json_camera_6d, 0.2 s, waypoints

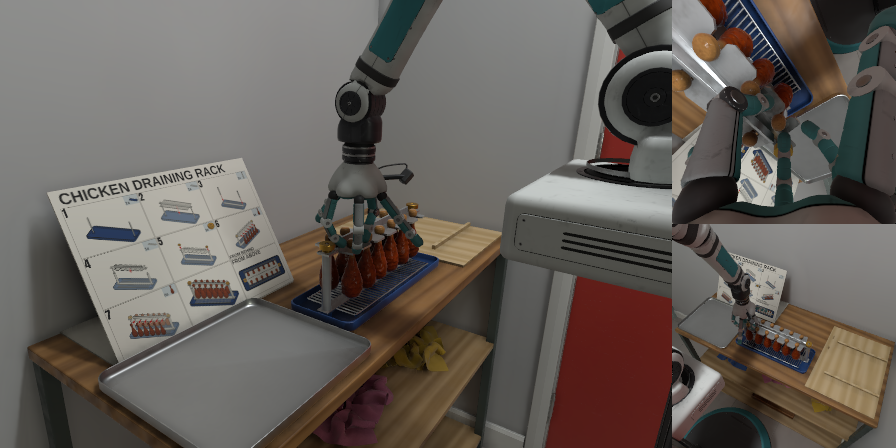R 37 31 896, -2 95 30, -57 24 -78, 44, tips 0 -32 147, 111 -36 131, 19 25 147, -15 21 144, -112 -36 130. Base. Camera 1234, 2 -95 -30
{"arm": {"position": [0.037, 0.031, 0.896], "rotation": [0.820, 0.191, -0.540, -0.573, 0.237, -0.785], "gripper": 0.044, "thumb": [0.000, -0.032, 0.147], "index": [0.111, -0.036, 0.131], "middle": [0.019, 0.025, 0.147], "ring": [-0.015, 0.021, 0.144], "little": [-0.112, -0.036, 0.130]}, "base": [0.000, 0.000, 0.000]}

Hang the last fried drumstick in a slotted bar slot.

{"arm": {"position": [0.035, 0.028, 0.895], "rotation": [0.820, 0.191, -0.540, -0.572, 0.238, -0.784], "gripper": 0.055, "thumb": [0.000, -0.033, 0.147], "index": [0.112, -0.036, 0.130], "middle": [0.019, 0.026, 0.147], "ring": [-0.025, 0.034, 0.148], "little": [-0.112, -0.036, 0.130]}, "base": [0.000, 0.000, 0.000]}
